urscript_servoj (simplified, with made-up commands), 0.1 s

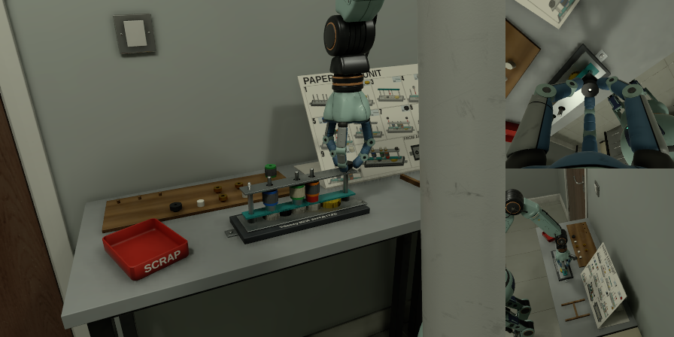R joints 7 20 119 2 33 158, 399 -50 106, 0 0 -100, -97 -24 0, 24, tips 0 -20 147, 18 11 147, -17 10 147. Torso joints 271. Base. Camera -199 371 357, 89 -31 -34, -36 -93 -7
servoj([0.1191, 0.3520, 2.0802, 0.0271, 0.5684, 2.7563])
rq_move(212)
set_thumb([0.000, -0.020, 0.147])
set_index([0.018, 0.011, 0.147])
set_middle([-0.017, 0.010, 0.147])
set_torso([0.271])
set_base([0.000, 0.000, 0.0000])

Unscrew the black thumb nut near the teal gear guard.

servoj([0.1162, 0.3546, 2.0751, 0.0159, 0.5765, 2.3001])
rq_move(239)
set_thumb([0.000, -0.014, 0.144])
set_index([0.011, 0.006, 0.144])
set_middle([-0.010, 0.006, 0.143])
